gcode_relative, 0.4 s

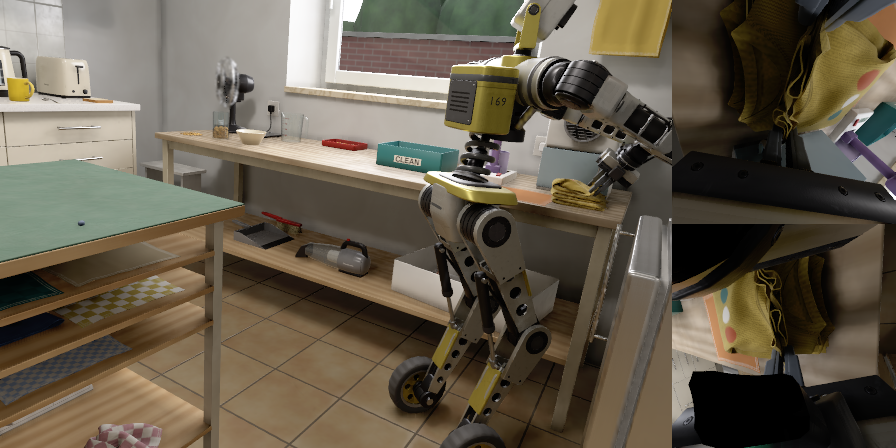R 444 70 842, -24 52 -82, 63 -56 -53, 5. L 523 160 844, -18 56 -81, -63 56 54, 7. Base. Camera -817 -1204 1121, 29 92 -28, 96 -28 8

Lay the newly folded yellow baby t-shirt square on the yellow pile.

T1 G91 G1 X0.0 Y-0.5 Z0.9 A0.1 B-0.2 C0.0 S22.4
T2 G91 G1 X0.6 Y-1.2 Z0.1 A0.0 B0.0 C0.0 S22.2
